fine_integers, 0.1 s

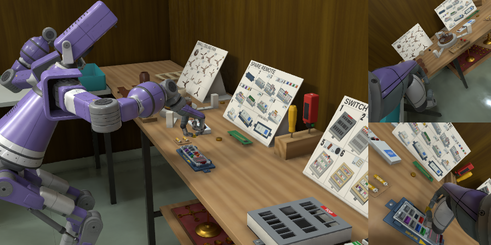R 518 -375 77, -1 -19 -98, 100 1 -1, 2, tips 19 34 106, 19 56 108, 6 45 63, -10 43 56. L 199 440 202, 0 0 -100, -100 9 0, 8, tips 18 -30 106, 18 -64 108, 6 -43 74, -10 -41 66. Base. Camera -70 -1825 696, 33 88 -34, 93 -36 -3
51835,-37487,7653,21188,21319,-2079,154,1887,3398,10626,1938,5643,10803,641,4461,6285,-992,4329,5550,19917,43977,20227,21226,-23140,84,800,1794,-3044,10596,1756,-6377,10816,632,-4310,7429,-1001,-4054,6577,0,0,0

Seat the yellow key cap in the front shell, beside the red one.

51617,-37717,4153,21266,21230,-2077,0,1963,4120,10304,2040,4864,10337,643,4468,6286,-990,4333,5543,19935,43966,20225,21227,-23140,81,810,1786,-3021,10604,1742,-6360,10812,628,-4323,7453,-1000,-4047,6532,6,5,1
